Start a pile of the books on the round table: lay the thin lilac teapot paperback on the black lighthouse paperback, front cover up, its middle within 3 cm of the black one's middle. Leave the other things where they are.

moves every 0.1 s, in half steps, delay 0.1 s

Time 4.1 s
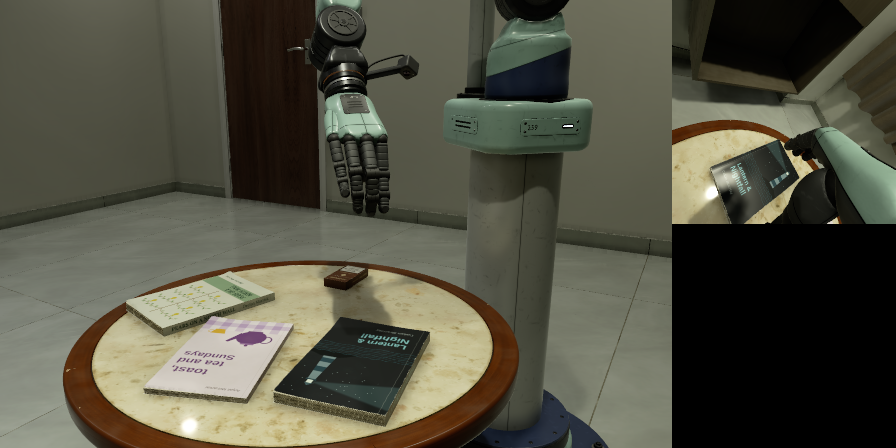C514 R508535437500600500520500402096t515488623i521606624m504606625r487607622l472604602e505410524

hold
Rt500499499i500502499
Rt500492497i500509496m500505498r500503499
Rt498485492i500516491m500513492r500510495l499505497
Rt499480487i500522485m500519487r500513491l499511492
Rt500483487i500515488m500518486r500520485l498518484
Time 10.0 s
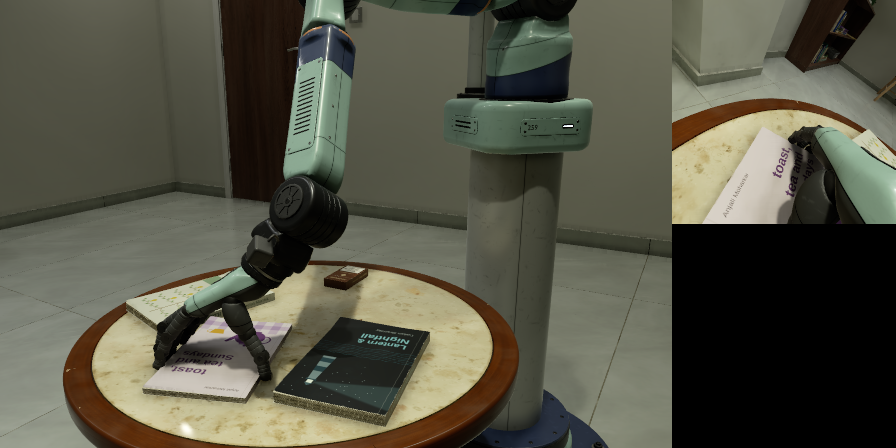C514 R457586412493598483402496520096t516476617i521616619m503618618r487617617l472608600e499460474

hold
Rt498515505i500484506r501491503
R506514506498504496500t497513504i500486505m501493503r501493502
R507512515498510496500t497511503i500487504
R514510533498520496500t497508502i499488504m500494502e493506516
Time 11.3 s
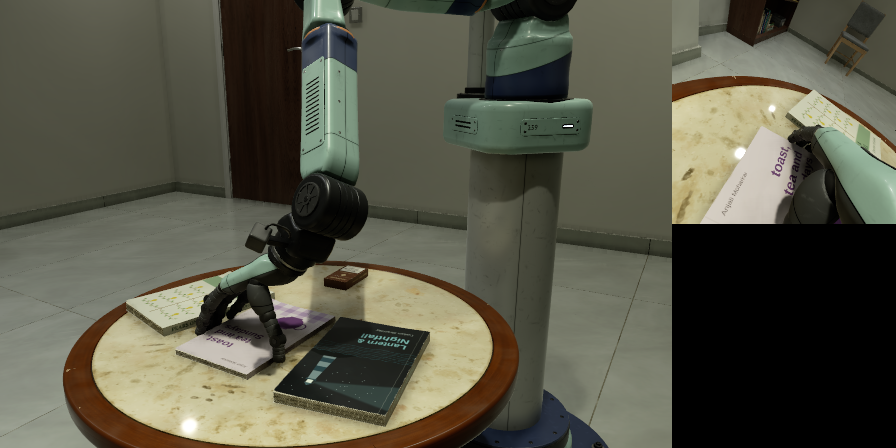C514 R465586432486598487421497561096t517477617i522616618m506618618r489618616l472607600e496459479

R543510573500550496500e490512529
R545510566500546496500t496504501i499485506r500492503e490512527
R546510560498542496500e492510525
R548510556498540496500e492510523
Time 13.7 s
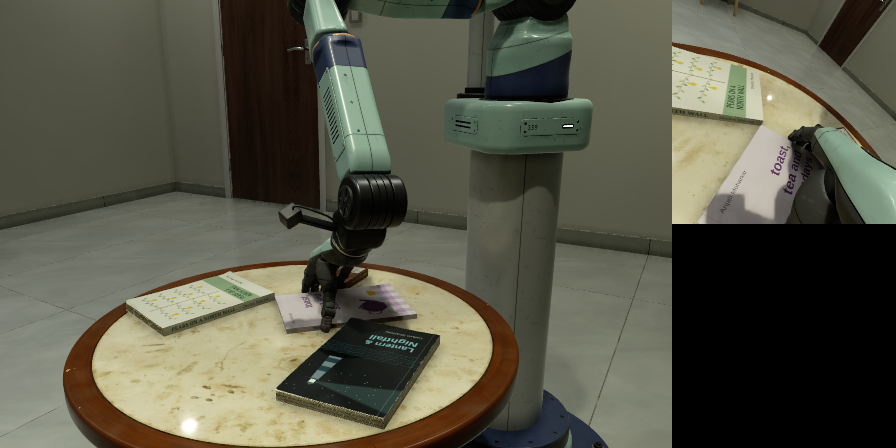C514 R490586459481598499477497597096t519474615i523619617m506621616r489620614l472609599e493462489

R504474500t498498498i500501499m499502499r500501499l500502499
R512456501t499496497i499507495m500504497r499507495l499511490
R526450504498498500500t499495496i499507494m499505496r499507495e497462512
R552456508t499495496i499506495m499505496r499506495e499468508
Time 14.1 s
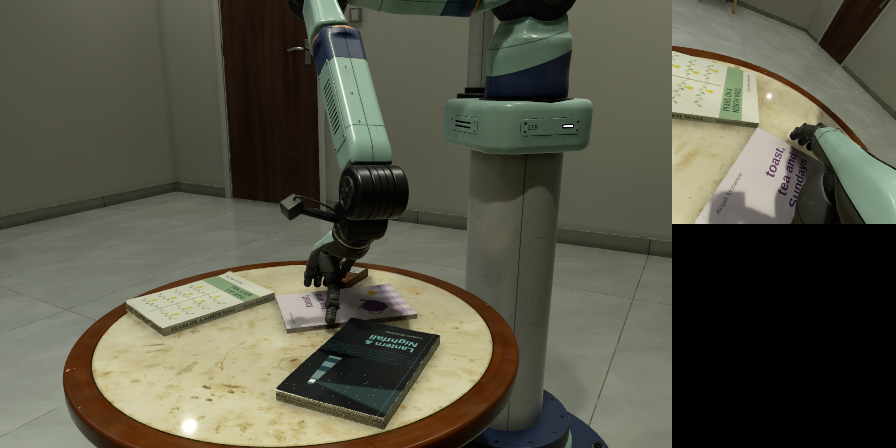C514 R492581459482598498478498597096t517469612i522625612m505625613r489626610l472616594e493458490

R583472516500498500500r499502498e500484498
R601488521t499498498i499502498m500502498r499502498l499504496e503500486
R601504523l499504496e503514480
R579518520l499504495e503526480
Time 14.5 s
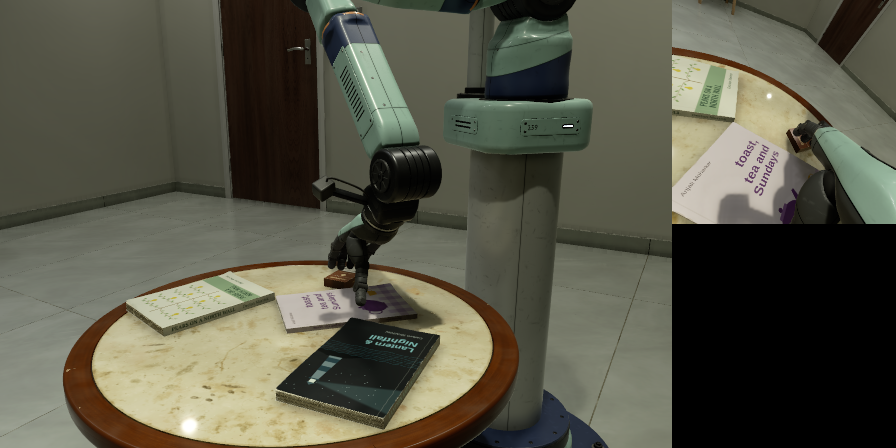C514 R505578462481598497477498597096t515466609i521628609m504628610r488629607l471620589e493456490

R549530514500500500500l499503496e503532482
R524538506t500501501i500499501m500499501r500499501l499502498e503536486
R510542503
R502538500t500506504i500494504m500495504r500494504l501496505
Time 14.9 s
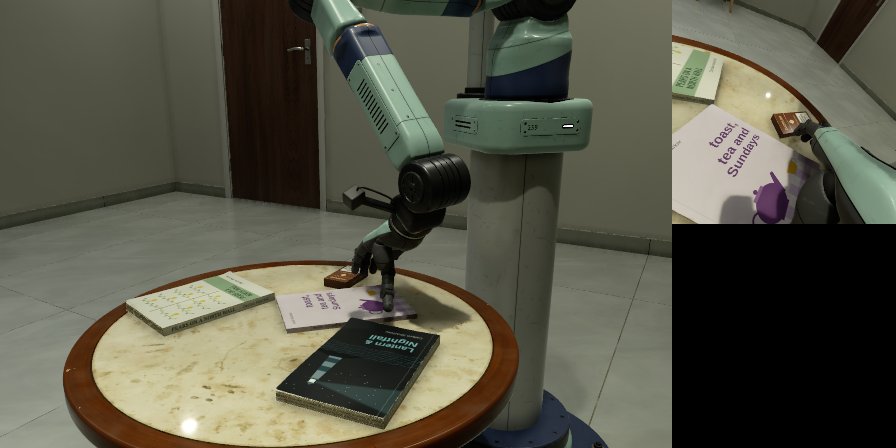C514 R511583464481598497477498597096t515466609i521627610m504627611r488628607l470622587e494461487

R500528500t500505504i500494504m500495504r500494505l502495505
R500516500i500495504m500495504r500495504
Ri500497503m500496503r500496503l501498502
R500504500t500501501i500497503l500499501
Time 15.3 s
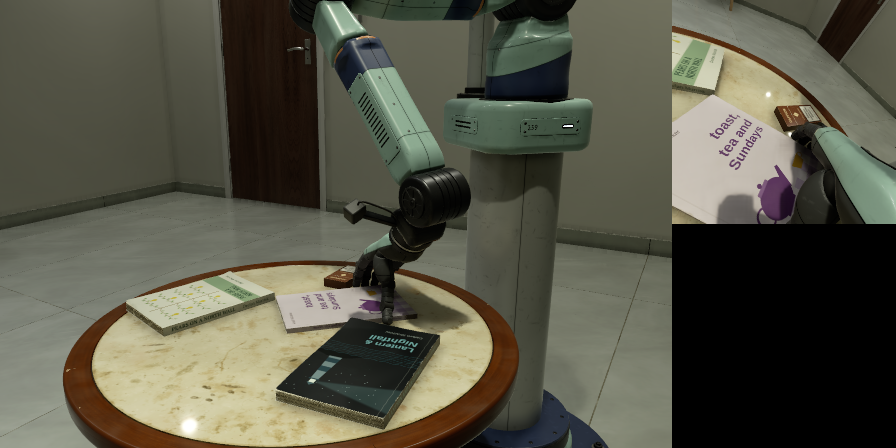C514 R512586464481598498477498597096t515472613i521621614m504623615r488622612l472617592e494464486

hold
Rt500504502i500496502m500497501r500495504l500496504
Rt500513506i500492503m500494502
Rt501520509i500489504m500492503
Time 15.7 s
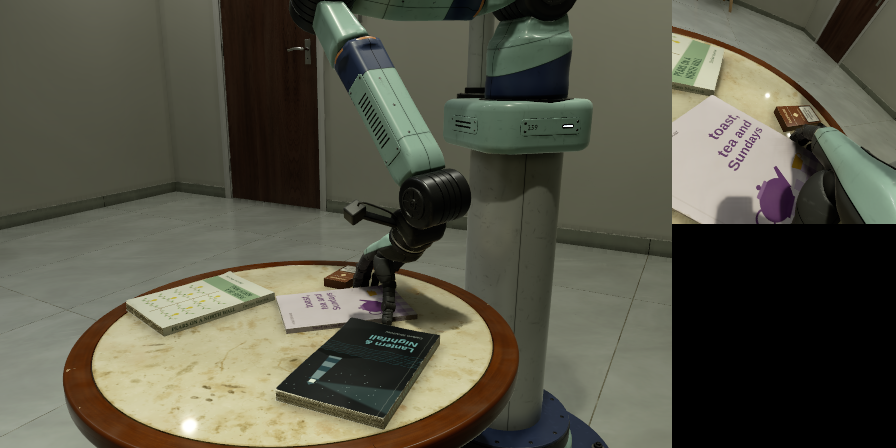C514 R512586464481598499477497597096t515474615i521618616m504621615r488620614l472614595e494464486

Rt500518508
Rt500516507i500489505m500494503r500493503l500498501
Rt499510504i500492504m500496502l500498501
Rt499506502i499494503m500497502r500495502
